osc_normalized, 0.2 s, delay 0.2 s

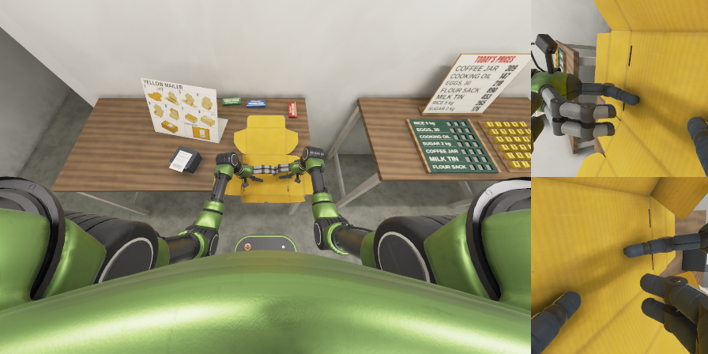R 488 -65 52, -2 82 -57, 3 57 82, 51, tips 0 -43 147, 12 26 146, -12 26 146. L 467 -2 78, 2 -89 -45, -1 45 -89, 125, tips 0 69 147, 12 -73 147, -12 -73 146. Base. Head 0 66. Camera 89 1 910, 41 0 -91, 0 -100 0

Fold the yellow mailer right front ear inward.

[-0.168, -0.227, 0.047, -0.015, 0.093, -0.122, 0.00, 0.000, 0.109, 0.013, 0.000, 0.000, 0.000, 0.000, 0.000, 0.000, -0.001, -0.003, 0.000, 0.000, 0.000, 0.000, -1.00, 0.000, 0.012, -0.007, 0.000, 0.000, 0.000, 0.000, 0.000, 0.000, 0.000, 0.000, 0.000, 0.000, 0.000]
